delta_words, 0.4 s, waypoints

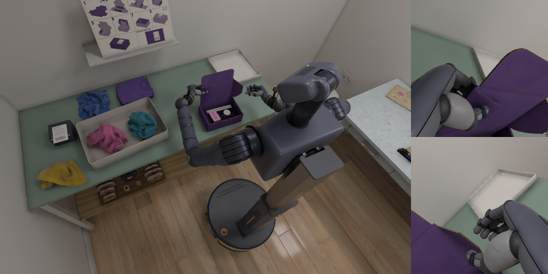R 326 1008 972, -92 27 27, 30 8 95, 28, tips 15 25 124, 21 68 125, 4 68 125, -12 69 121, -27 71 109. L 63 1005 955, 88 34 34, 39 -8 -92, 3, tips 15 -39 123, 21 -56 125, 3 -57 124, -12 -57 121, -27 -58 109. Base. Camera 2001, 5 85 53, 100 -6 0

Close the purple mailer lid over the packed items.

R right 8 up 41 near 11 tipaway 13 ccw 19 tipright 2 close 1t500501500i500500500m500501500l500500500 L right 0 tipaway 0 close 2t504475488i499515494m501509495r500504498 B500500500
